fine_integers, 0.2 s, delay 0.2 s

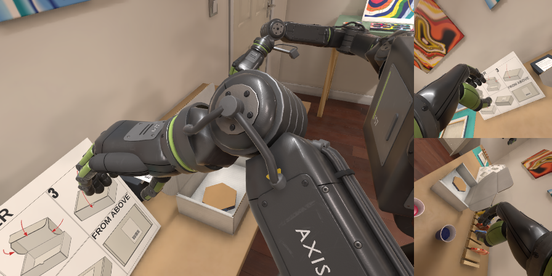R 456 -278 195, 36 7 -93, 21 96 16, 20, tips 15 29 124, 24 64 126, 6 65 125, -10 40 66, -22 39 60. L 470 325 354, 38 0 -93, -93 1 -38, 40, tips 15 -19 124, 21 -74 125, 4 -75 126, -12 -75 122, -28 -77 109. Base. Camera 273 529 614, 29 -75 -60, -94 -33 -5
45594,-27788,19529,3356,27627,1671,2009,1525,2931,12397,2353,6430,12557,623,6450,12535,-1016,4006,6627,-2173,3898,6007,46998,32511,35386,-19985,20195,-3954,4024,1520,-1934,12449,2101,-7443,12530,409,-7472,12562,-1242,-7476,12167,-2755,-7704,10915,0,0,0

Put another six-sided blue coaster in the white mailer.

55035,-29851,19502,2752,27957,346,2040,1536,2903,12404,2339,6418,12563,621,6452,12540,-1026,4008,6567,-2081,3931,5972,47060,32542,35361,-19990,20201,-3958,4067,1531,-1901,12454,2095,-7466,12573,411,-7521,12517,-1245,-7460,12165,-2749,-7688,10916,-7,-12,-1
